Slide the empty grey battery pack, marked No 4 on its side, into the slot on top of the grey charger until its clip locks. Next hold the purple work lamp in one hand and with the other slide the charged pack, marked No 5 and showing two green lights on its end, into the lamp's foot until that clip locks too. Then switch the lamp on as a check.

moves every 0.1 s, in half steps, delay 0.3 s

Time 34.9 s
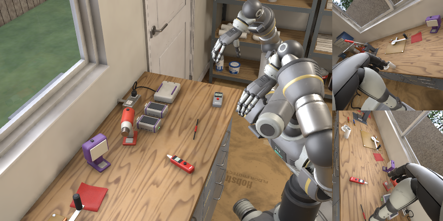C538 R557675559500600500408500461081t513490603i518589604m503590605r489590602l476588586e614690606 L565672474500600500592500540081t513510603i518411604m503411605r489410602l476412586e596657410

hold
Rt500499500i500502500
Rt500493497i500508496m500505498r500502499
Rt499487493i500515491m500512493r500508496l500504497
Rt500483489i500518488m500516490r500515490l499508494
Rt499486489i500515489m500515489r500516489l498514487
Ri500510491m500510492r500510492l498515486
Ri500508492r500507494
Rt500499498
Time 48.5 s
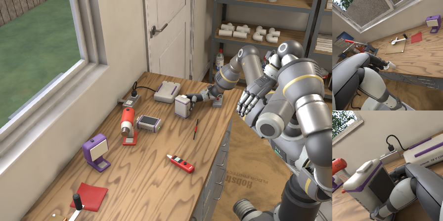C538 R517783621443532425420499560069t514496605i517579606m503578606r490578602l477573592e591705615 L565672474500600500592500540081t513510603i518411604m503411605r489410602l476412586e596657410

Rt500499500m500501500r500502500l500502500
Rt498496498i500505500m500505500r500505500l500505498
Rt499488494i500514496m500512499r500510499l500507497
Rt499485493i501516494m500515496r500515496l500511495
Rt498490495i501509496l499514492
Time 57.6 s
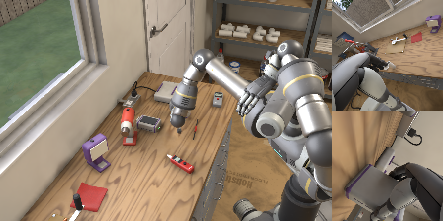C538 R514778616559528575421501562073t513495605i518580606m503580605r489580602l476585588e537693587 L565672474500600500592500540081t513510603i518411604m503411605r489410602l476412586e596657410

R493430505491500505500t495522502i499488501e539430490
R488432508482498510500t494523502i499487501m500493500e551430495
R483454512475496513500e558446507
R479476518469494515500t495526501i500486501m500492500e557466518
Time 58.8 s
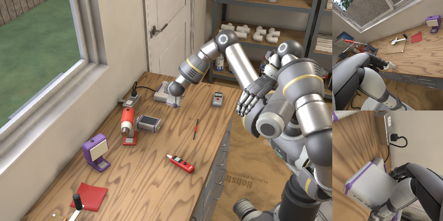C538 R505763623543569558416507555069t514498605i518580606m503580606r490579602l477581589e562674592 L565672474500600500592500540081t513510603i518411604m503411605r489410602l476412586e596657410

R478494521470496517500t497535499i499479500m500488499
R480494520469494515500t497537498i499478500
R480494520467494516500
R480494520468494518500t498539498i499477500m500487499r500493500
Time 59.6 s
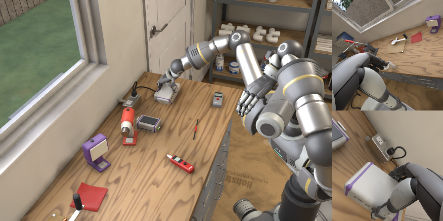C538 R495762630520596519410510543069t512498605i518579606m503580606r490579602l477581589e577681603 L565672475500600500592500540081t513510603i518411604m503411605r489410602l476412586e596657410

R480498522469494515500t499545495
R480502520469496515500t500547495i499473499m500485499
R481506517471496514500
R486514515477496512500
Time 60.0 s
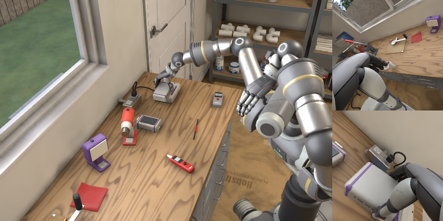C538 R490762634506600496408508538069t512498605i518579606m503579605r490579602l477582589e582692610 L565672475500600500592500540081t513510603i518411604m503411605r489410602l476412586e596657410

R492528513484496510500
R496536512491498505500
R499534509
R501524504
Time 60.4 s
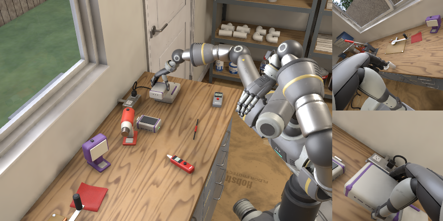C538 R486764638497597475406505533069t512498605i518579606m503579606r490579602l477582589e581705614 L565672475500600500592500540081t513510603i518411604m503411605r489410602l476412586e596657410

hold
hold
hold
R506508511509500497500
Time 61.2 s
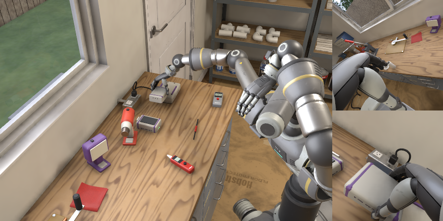C538 R486772640496597474405504532069t512498605i518579606m503579606r490579602l477582589e579710615 L565672475500600500592500540081t513510603i518411604m503411605r489410602l476412586e596657410

R516498539
R517498541
R515498541
R515498541
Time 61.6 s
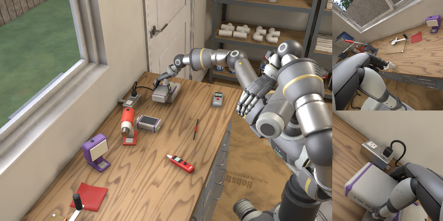C538 R489775648497598482405503531069t512498605i518579606m503579606r490579602l477582589e579711615 L565672475500600500592500540081t513510603i518411604m503411605r489410602l476412586e596657410

R515498537
R513496531
R509498525
R506498517
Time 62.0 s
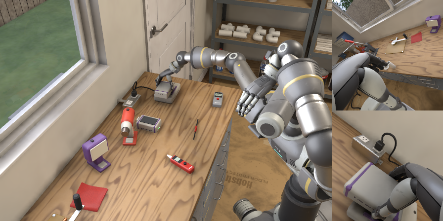C538 R492775657497598482405503531069t512498605i518579606m504579605r490579602l477582589e577715615 L565672475500600500592500540081t513510603i518411604m503411605r489410602l476412586e596657410

R505498513
R504496511
R504498511
R506498511
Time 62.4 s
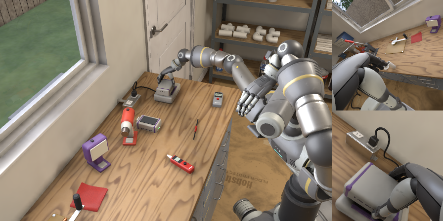C538 R494775663497598482405503531069t512498605i518579606m504579605r490579602l477582589e575717615 L565672475500600500592500540081t513510603i518411604m503411605r489410602l476412586e596657410

R505498509
R502498506
hold
hold
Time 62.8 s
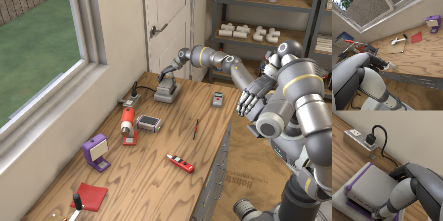C538 R495775665497598482405503531069t512498605i518579606m504579605r490579602l477582589e574718614 L565672475500600500592500540081t513510603i518411604m503411605r489410602l476412586e596657410

hold
R502498499
R501498496
hold
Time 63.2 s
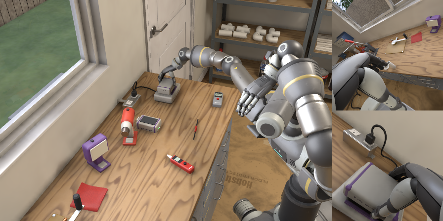C538 R495775666497598482405503531069t513498605i518579606m504579605r490579602l477582589e573719614 L565672474500600500592500540081t513510603i518411604m503411605r489410602l476412586e596657410

R499498496t502546494i499471498m500485498l499499501
hold
R502498499
hold
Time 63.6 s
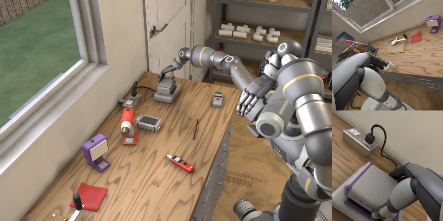C538 R495775666497598483405503531069t512498605i518579606m504579605r490579602l477582589e574718614 L565672475500600500592500540081t513510603i518411604m503411605r489410602l476412586e596657410

hold
R502500499t500524501i500485501m500492500r500495500l500499500
Rt499500500i500499500m500499500r500500501l500501500
Rt500499500i500501500m500501500r500501500
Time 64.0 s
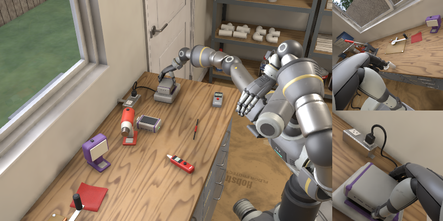C538 R495775666497598482405503531068t512498605i518579606m503579605r490579602l477582589e574719614 L565672475500600500592500540081t513510603i518411604m503411605r489410602l476412586e596657410

hold
Ri500500501m500501500r500501500
Rt500500501l500501499
Rt500497499i500503500m500505500r500505500l499504498
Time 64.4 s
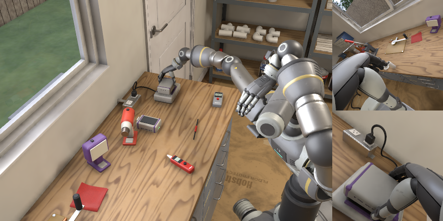C538 R495775666497598482405503531073t512496605i518581605m503581605r490581602l477583588e573719614 L565672474500600500592500540081t513510603i518411604m503411605r489410602l476412586e596657410

R500500500t500492497i500508498m500511499r500510499l499507496
Rt500488494i500511495m500512497r500512497l500507495
Rt500486493i499513493m500510496r500510496l500507495
Rt500493497i500507496m500505497r500506497
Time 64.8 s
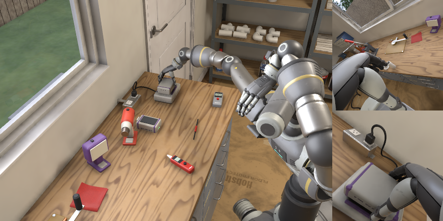C538 R495775666497598482405503531079t512493604i518585605m503583606r490583602l477585587e573719614 L565672474500600500592500540081t513510603i518411604m503411605r489410602l476412586e596657410

Rt501499500i500503498
hold
Rt500502501
hold
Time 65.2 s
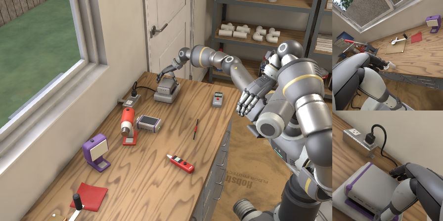C538 R495775666497598482405503531081t512479598i518596601m503596602r489596599l477593582e573719614 L565672474500600500592500540081t513510603i518411604m503411605r489410602l476412586e596657410

Ri500503498
Ri500503498
Ri500503498
Ri500503498
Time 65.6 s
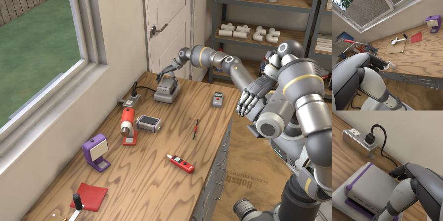C538 R495775666497598482405503531081t513482600i518593602m503597601r489597598l476594581e573719614 L565672474500600500592500540081t513510603i518411604m503411605r489410602l476412586e596657410

R501490502i500503498 L496502499503500501500
R501470504i500503498 L488506496506500500500
R501450502502498499500i500503498 L480512490511500500500
R499434496504492501500i500503498 L474516488513498502500
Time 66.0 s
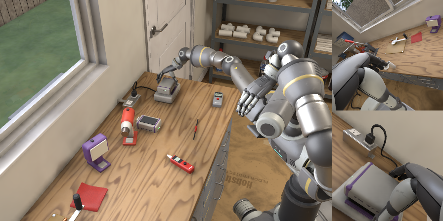C538 R495775666497598482405503531081t513482600i517593603m503597601r489597598l476594581e573719614 L565672474500600500592500540081t513510603i518411604m503411605r489410602l476412586e596657410

R496440478505484502500i500503498 L469518485516498503500
R494464458508474504500i500503498 L461522486520498503500
R491486444510468505500i501503498 L456526484522498503500
R489498438511466507500i501503498 L453528481523498505500
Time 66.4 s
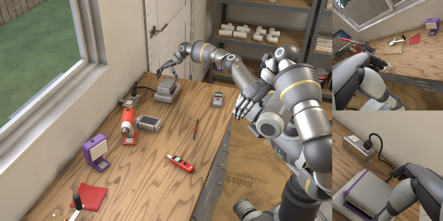C538 R495767666498599483405503530081t513482600i517593603m503597601r489597598l476594581e574716614 L562674473499600506592499540081t513510603i518411604m503411605r489410602l476412586e594660406

R491504438511466507500i500504498 L455526480523498505500
R491504439511466507500 L455526482525498504500
R491506439508466506500 L453528483525498504500
R489508438508466506500i500503498 L453528481525498504500
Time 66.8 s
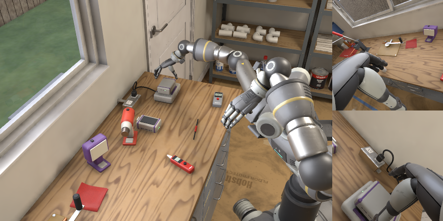C538 R494760657497599489401499511081t513482600i518593603m503597601r489597598l476594581e581712615 L553679471497598520591494541081t513510603i518411604m503411605r489410602l476412586e591668398

R491508438510466505500 L453528481523498505500
R491506438511466507500 L453528483523496505500e498542469
R491506438511466507500 L453528483525496504500
R491506438510466505500 L453530483524498502500
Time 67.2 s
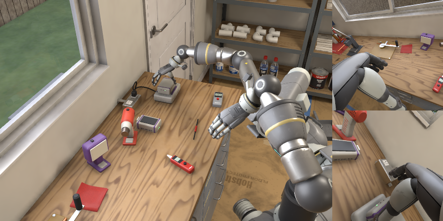C538 R491762642494600497402494482081t513482600i517594602m503597601r489597598l476594581e585713616 L542686467493591540591489540081t513510603i518411604m503411605r489410602l476412586e588678390

R491506438510466505500 L453530481524498502500
R489506438509466507500 L453528483525498504500
R491508439511466507500 L455528482523498505500
R491508439510466505500 L455528482523498505500
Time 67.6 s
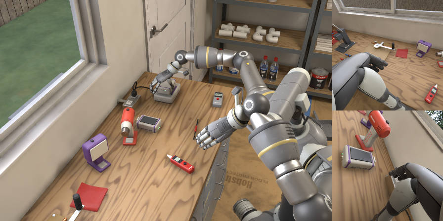C538 R489763630490599503409492460081t513482600i517593602m503597601r489597598l476594581e587714616 L533691464490584554590485540081t513510603i518411604m503411605r489410602l476412586e587688383

R489506438510466505500 L453528483525498504500
R489506440510466505500 L454528484523498505500
R491508439510466505500 L459526485520498503500
R491508439511466507500 L463524486520496502500
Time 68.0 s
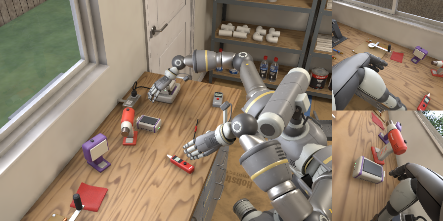C538 R487764616484598508425493435081t513482600i517593602m503597601r489597598l476594581e586715616 L522697460487571569590480538081t513510603i518411604m503411605r489410602l476412586e586699378

R491510444509468507500 L466522487518498502500
R490512448508472506500 L471520489516498503500e502526493
R489518457508476504500 L473516490514498504500
R489526470505482502500 L478514491511498502500
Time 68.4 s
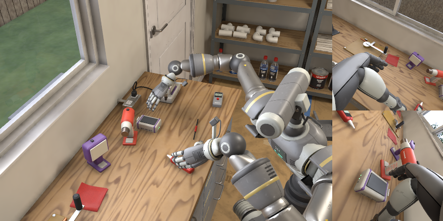C538 R485766602477597511444496417081t513482600i517593602m503597601r489597598l476594581e583716616 L512702457484559579590476536081t513510603i518411604m503411605r489410602l476412586e585709376

R489532481503488501500 L481512494509500501500
R490532495 L483510495509500501500
R492524503 L490506497
R497512503500500500500 L497502497
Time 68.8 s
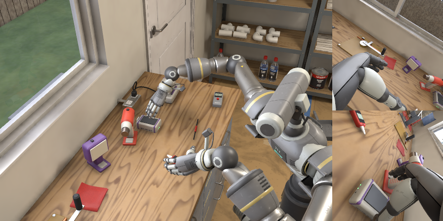C538 R482769594472595512459499409081t513482600i517594602m503597601r489597598l476594581e578718615 L507706455482551584590474534081t513510603i518411604m503411605r489410602l476412586e585714375

hold
R500500500
hold
hold
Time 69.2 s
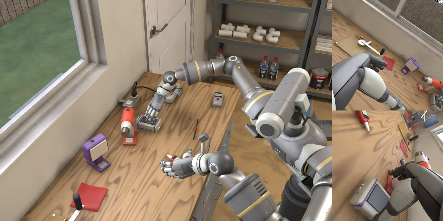C538 R480775592471595511463500407081t513482600i517594602m503597601r489597598l476594581e575719615 L504707454482546587590473533081t513510603i518411604m503411605r489410602l476412586e585716375

hold
hold
hold
hold
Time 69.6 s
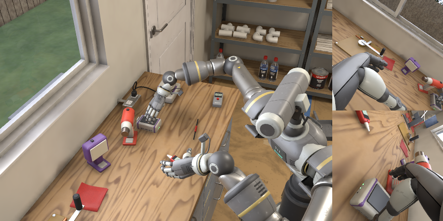C538 R480775592471595511463500407081t513482600i517594602m503597601r489597598l476594581e575719615 L504707454482546587590473533081t513510603i518411604m503411605r489410602l476412586e585717375

Ri500502498
hold
hold
Ri501503498
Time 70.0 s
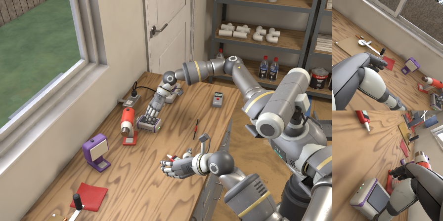C538 R480775592471595511463500407081t513482600i517594602m503597601r489597598l476594581e575719615 L504707454482546587590473533081t513510603i518411604m503411605r489410602l476412586e585716375

hold
hold
Ri500503498
Ri500503498
